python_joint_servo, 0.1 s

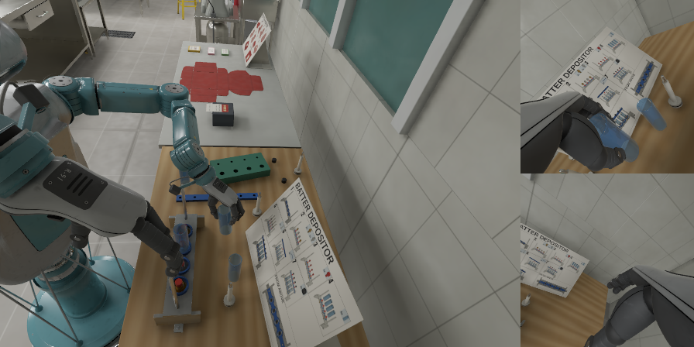R joints 121 31 -50 73 66 -114 32, 553 -249 543, 0 0 -100, 100 0 0, 96, tips 15 -12 123, 21 106 124, 4 106 125. L joints 92 33 -87 100 46 -69 68, 595 97 174, 7 -5 -100, -99 12 -8, 33, tips 16 -21 124, 24 -69 126, 6 -70 125. Torso joints 261. Base. Camera 707 -406 856, -4 73 -69, 98 16 11
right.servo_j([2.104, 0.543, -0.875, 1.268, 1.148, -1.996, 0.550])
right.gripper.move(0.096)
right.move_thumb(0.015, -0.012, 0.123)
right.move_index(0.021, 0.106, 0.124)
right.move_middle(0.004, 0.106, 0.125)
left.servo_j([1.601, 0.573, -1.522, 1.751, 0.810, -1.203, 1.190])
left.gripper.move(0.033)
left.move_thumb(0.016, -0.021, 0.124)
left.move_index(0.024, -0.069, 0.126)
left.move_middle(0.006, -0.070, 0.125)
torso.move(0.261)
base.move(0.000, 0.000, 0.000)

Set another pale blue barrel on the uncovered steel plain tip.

right.servo_j([2.106, 0.543, -0.874, 1.267, 1.148, -1.997, 0.550])
left.servo_j([1.612, 0.430, -1.519, 1.777, 0.746, -1.372, 1.390])
left.gripper.move(0.018)
left.move_thumb(0.017, -0.033, 0.122)
left.move_index(0.023, -0.061, 0.124)
left.move_middle(0.006, -0.067, 0.124)
torso.move(0.260)
